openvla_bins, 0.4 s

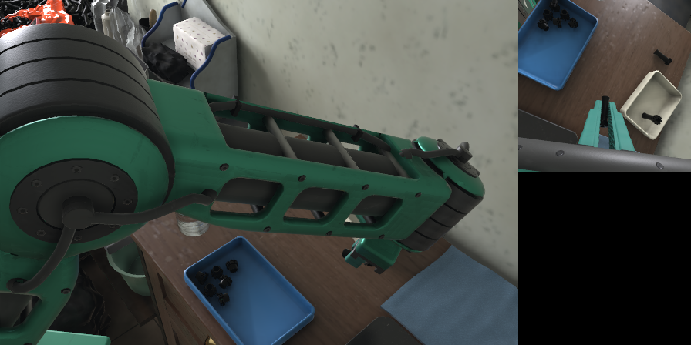R 158 130 773, -14 45 88, 53 -72 45, 13. Camera 720, 0 -72 -70

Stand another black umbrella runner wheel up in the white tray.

137 102 144 118 139 70 0
